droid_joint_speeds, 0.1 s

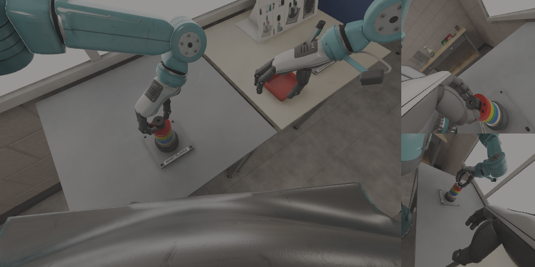R joints 83 73 -80 121 101 -56 -25, 404 -229 1004, 0 0 -100, 36 93 0, 62, tips 15 8 124, 22 85 125, 4 85 125. L joints 99 8 -107 91 112 -105 -149, 373 85 954, 0 0 -100, 63 -78 0, 33, tips 15 -22 124, 22 -70 125, 4 -70 125. Torso joints 324. Base. Camera 124 -6 1358, 44 -4 -90, -9 -100 0

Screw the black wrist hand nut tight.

[-0.01, 0.00, 0.00, 0.00, 0.00, 0.01, -0.01, 0.35, 0.000, 0.000, 0.000, 0.000, 0.000, 0.000, 0.000, 0.000, 0.000, -0.07, 0.35, 0.06, -0.25, 0.61, 0.49, 1.27, 0.65, 0.000, 0.000, 0.000, 0.000, 0.000, 0.000, 0.000, -0.011, 0.000, 0.003, 0.000, 0.000, 0.00]
